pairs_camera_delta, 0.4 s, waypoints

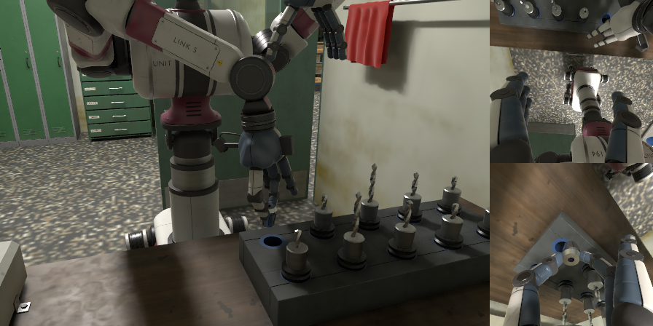R 43 79 682, 12 95 29, 41 -32 85, 21, tips 0 -20 144, 23 84 143, 0 18 146, -23 84 143. L 124 -229 765, 0 94 34, -95 10 -28, 126, tips 0 76 145, 23 -74 147, 0 -74 147, -23 -74 147. Camera 427, 0 -94 -34

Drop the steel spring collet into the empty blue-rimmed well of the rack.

R: position x=+6 y=+18 z=-19 rotation rx=-0.5 ry=-2.4 rz=-0.8 grip=-14 thumb thumb_x=+0 thumb_y=+10 thumb_z=-3 index index_x=+0 index_y=+5 index_z=-4 middle middle_x=+0 middle_y=-14 middle_z=-5 ring ring_x=+0 ring_y=+5 ring_z=-4 | L: position x=+0 y=+0 z=+0
